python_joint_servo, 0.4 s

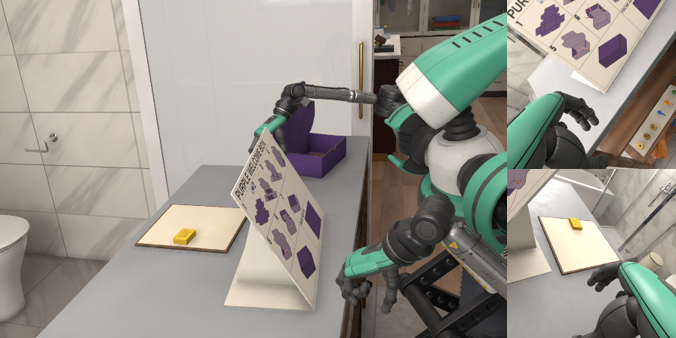R joints 98 105 -70 112 111 -64 -10, 450 -420 120, 1 15 -99, 95 31 6, 72, tips 15 3 125, 24 90 125, 6 90 126, -10 40 66, -21 39 60. L joints 17 63 26 135 92 -92 -5, 394 267 100, -1 1 -100, -70 71 2, 40, tips 15 -19 125, 24 -74 125, 7 -74 125, -10 -40 66, -21 -39 59. Torso joints 150. Base. Camera 653 927 645, -10 -92 -38, -99 14 -8
right.servo_j([1.705, 1.841, -1.216, 1.960, 1.943, -1.108, -0.169])
right.gripper.move(0.072)
right.move_thumb(0.015, 0.003, 0.125)
right.move_index(0.024, 0.090, 0.125)
right.move_middle(0.006, 0.090, 0.126)
right.move_ring(-0.010, 0.040, 0.066)
right.move_little(-0.021, 0.039, 0.060)
left.servo_j([0.290, 1.099, 0.446, 2.353, 1.607, -1.610, -0.096])
left.gripper.move(0.040)
left.move_thumb(0.015, -0.019, 0.125)
left.move_index(0.024, -0.074, 0.125)
left.move_middle(0.007, -0.074, 0.125)
left.move_ring(-0.010, -0.040, 0.066)
left.move_little(-0.021, -0.039, 0.059)
torso.move(0.150)
base.move(0.000, 0.000, 0.000)

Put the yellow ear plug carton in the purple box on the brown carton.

right.servo_j([1.653, 1.479, -1.181, 1.714, 1.841, -1.094, -0.316])
left.servo_j([0.290, 1.099, 0.447, 2.352, 1.608, -1.610, -0.096])
